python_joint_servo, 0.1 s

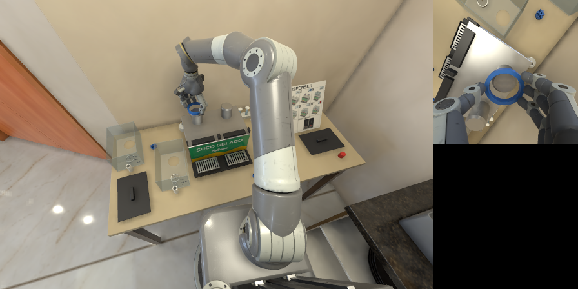R joints 9 48 38 75 -51 77 -28, 702 158 282, 1 2 -100, 80 60 2, 78, tips 0 -54 176, 30 38 178, 0 48 178, -30 38 178. Torso joints 822. Base. Camera 11 146 920, 56 -8 -82, -15 -99 0
arm.servo_j([0.157, 0.837, 0.659, 1.314, -0.890, 1.350, -0.485])
arm.gripper.move(0.078)
arm.move_thumb(0.000, -0.054, 0.176)
arm.move_index(0.030, 0.038, 0.178)
arm.move_middle(0.000, 0.048, 0.178)
arm.move_ring(-0.030, 0.038, 0.178)
torso.move(0.822)
base.move(0.000, 0.000, 0.000)

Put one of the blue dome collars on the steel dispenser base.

arm.servo_j([0.161, 0.834, 0.661, 1.322, -0.889, 1.341, -0.484])
arm.gripper.move(0.063)
arm.move_thumb(0.000, -0.042, 0.175)
arm.move_index(0.030, 0.032, 0.177)
arm.move_middle(0.000, 0.041, 0.177)
arm.move_ring(-0.030, 0.031, 0.177)
